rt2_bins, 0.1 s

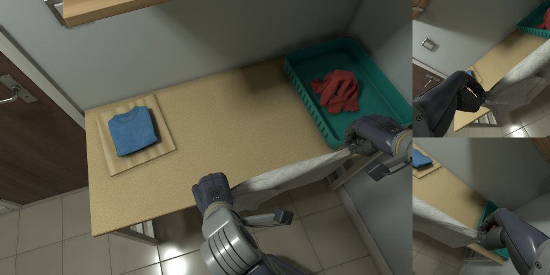R 406 -233 1121, 5 0 -100, 100 0 5, 0, tips 14 48 121, 17 59 126, 4 56 124, -12 51 122, -28 54 109. L 390 96 1087, 8 0 -100, -100 0 -8, 0, tips 16 -47 121, 18 -62 126, 4 -59 125, -12 -53 121, -28 -55 110. Base. Camera 239 116 1687, 46 -4 -88, -25 -96 -9

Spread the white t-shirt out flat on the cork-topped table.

0 132 128 120 128 131 128 255 128 128 128 128 128 128 128 128 128 128 128 128 128 128 128 131 128 121 128 133 128 255 128 128 128 128 128 128 128 128 128 128 128 128 128 128 128 128 128 128
